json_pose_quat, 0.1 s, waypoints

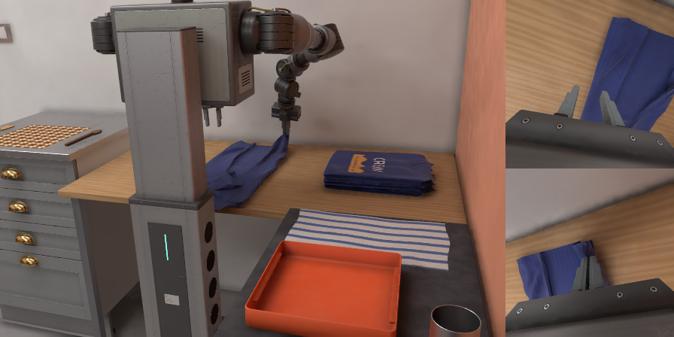R 651 -136 89, 33 11 -94, -4 -99 -13, 2. L 526 133 142, 10 0 -99, 3 -100 0, 39. Base. Camera -1286 -639 628, 89 30 -33, 31 -95 -4
{"right": {"position": [0.651, -0.136, 0.089], "rotation": [0.060, -0.984, 0.029, -0.165], "gripper": 0.002}, "left": {"position": [0.526, 0.133, 0.142], "rotation": [0.002, -0.999, -0.017, -0.051], "gripper": 0.039}, "base": [0.000, 0.000, 0.000]}

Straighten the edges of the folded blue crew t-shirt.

{"right": {"position": [0.646, -0.158, 0.096], "rotation": [0.094, -0.981, 0.035, -0.163], "gripper": 0.000}, "left": {"rotation": [0.001, -0.998, -0.017, -0.054]}}
